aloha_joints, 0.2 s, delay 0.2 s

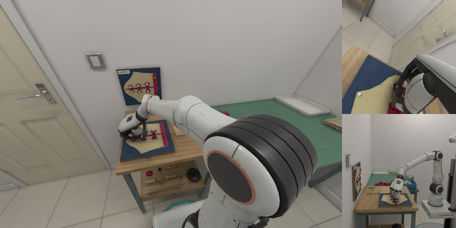R joints -17 -2 115 24 51 -96, 523 242 27, 17 -5 -98, 28 96 0, 0, tips 25 52 155, 26 80 157, 9 64 89, -14 61 80, -31 59 73. Torso joints 271. Base. Head -14 37. Camera 25 136 553, 78 -19 -60, -24 -97 0
[-0.292, -0.030, 2.010, 0.427, 0.891, -1.681, 0.00, 0.025, 0.052, 0.155, 0.026, 0.080, 0.157, 0.009, 0.064, 0.089, -0.014, 0.061, 0.080, -0.031, 0.059, 0.073, 0.271, 0.000, 0.000, 0.000, -0.238, 0.638]

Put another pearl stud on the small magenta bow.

[-0.292, -0.038, 1.999, 0.409, 0.911, -1.669, 0.00, 0.025, 0.057, 0.153, 0.027, 0.075, 0.155, 0.009, 0.062, 0.102, -0.014, 0.058, 0.091, -0.030, 0.056, 0.083, 0.271, 0.000, 0.000, 0.000, -0.237, 0.639]
